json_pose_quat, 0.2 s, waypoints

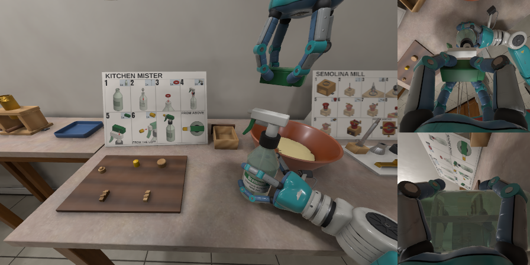R 440 29 69, 35 94 -2, -67 24 -70, 69, tips 0 -43 120, 38 0 120, 0 40 120, -41 0 120. L 437 16 302, 1 -2 -100, 47 -88 3, 32, tips 0 22 122, 23 0 122, 0 -24 122, -24 0 122. Base. Head 26 31. Camera 157 39 332, 77 37 -52, 44 -90 0
{"right": {"position": [0.440, 0.029, 0.069], "rotation": [0.682, -0.599, 0.390, 0.151], "gripper": 0.069, "thumb": [0.000, -0.043, 0.120], "index": [0.038, 0.000, 0.120], "middle": [0.000, 0.040, 0.120], "ring": [-0.041, 0.000, 0.120]}, "left": {"position": [0.437, 0.016, 0.302], "rotation": [0.013, 0.971, 0.240, 0.003], "gripper": 0.032, "thumb": [0.000, 0.022, 0.122], "index": [0.023, 0.000, 0.122], "middle": [0.000, -0.024, 0.122], "ring": [-0.024, 0.000, 0.122]}, "base": [0.000, 0.000, 0.000], "head": [0.453, 0.541]}

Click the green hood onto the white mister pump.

{"right": {"rotation": [0.681, -0.601, 0.391, 0.151], "gripper": 0.055, "thumb": [0.000, -0.008, 0.109], "index": [-0.004, 0.002, 0.103], "middle": [-0.006, -0.007, 0.098], "ring": [0.007, 0.002, 0.099]}, "left": {"position": [0.432, 0.008, 0.278], "rotation": [0.011, 0.971, 0.239, -0.001], "gripper": 0.017, "thumb": [0.000, -0.007, 0.103], "index": [-0.018, -0.001, 0.090], "middle": [0.001, 0.017, 0.089], "ring": [0.018, -0.001, 0.089]}, "base": [-0.001, 0.000, 0.000], "head": [0.450, 0.541]}
